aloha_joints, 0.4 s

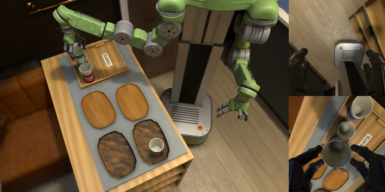R joints 86 27 77 12 115 154 -129, 118 -719 1030, 0 0 -100, -93 38 0, 63, tips 19 -39 147, 18 40 147, -18 38 147, -18 -39 147. L joints -1 -59 87 89 111 158 -158, 337 193 896, 0 0 -100, 0 -100 0, 126, tips 18 74 147, 18 -74 147, -18 -74 147, -18 74 147. Torso joints 676. Base. Camera 978 -161 2048, -51 -10 -85, -16 99 -2
[-0.011, -1.026, 1.514, 1.547, 1.941, 2.763, -2.763, 1.00, 0.018, 0.074, 0.147, 0.018, -0.074, 0.147, -0.018, -0.074, 0.147, -0.018, 0.074, 0.147, 1.501, 0.469, 1.338, 0.201, 2.001, 2.694, -2.258, 0.50, 0.019, -0.039, 0.147, 0.018, 0.040, 0.147, -0.018, 0.038, 0.147, -0.018, -0.039, 0.147, 0.676, 0.000, 0.000, 0.000]

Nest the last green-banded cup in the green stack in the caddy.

[-0.009, -1.028, 1.520, 1.543, 1.938, 2.765, -2.766, 1.00, 0.018, 0.074, 0.147, 0.018, -0.074, 0.147, -0.018, -0.074, 0.147, -0.018, 0.074, 0.147, 1.598, 0.556, 1.163, 0.253, 2.086, 2.588, -2.266, 0.48, 0.019, -0.039, 0.147, 0.018, 0.037, 0.147, -0.018, 0.035, 0.146, -0.018, -0.037, 0.147, 0.675, 0.000, 0.000, 0.000]
